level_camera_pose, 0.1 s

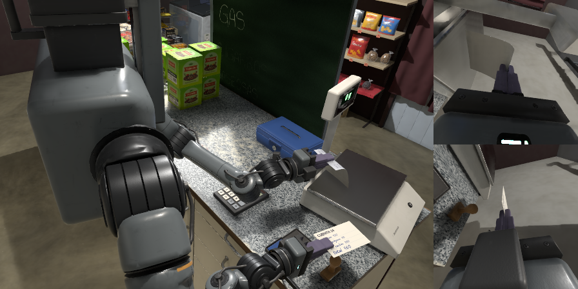R 307 650 511, 90 5 43, 4 -100 2, 0. L 376 592 787, 92 0 38, 0 -100 0, 5. Base. Camera 1796, 3 58 82, 100 -5 0
R577663378590505543504400502000 L594648447592500538500400500005 B500500500

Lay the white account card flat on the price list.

L607648450593500538500400500000
